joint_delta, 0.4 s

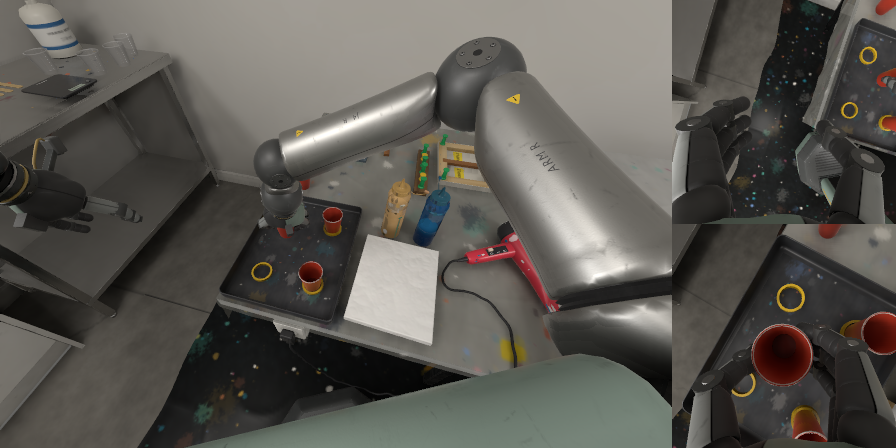R joints 103 6 -116 97 -60 -18 -98, 593 32 109, 47 7 -88, 14 -99 -1, 47, tips 0 -34 145, 23 22 147, 0 31 146, -23 24 147. L joints 120 72 -104 118 -78 1 -145, 537 352 266, 40 -9 -91, -21 -98 1, 77, tips 0 48 145, 23 -46 147, 0 -46 147, -23 -46 147. Torso joints 666. Base. Camera 130 -13 647, 62 -12 -78, -19 -98 0

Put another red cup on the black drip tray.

R518461519651448452637485t500505500i500497499m500499499r500496499 L500500500499500500500501t500500500i500499500m500499500r500499500 B500500500
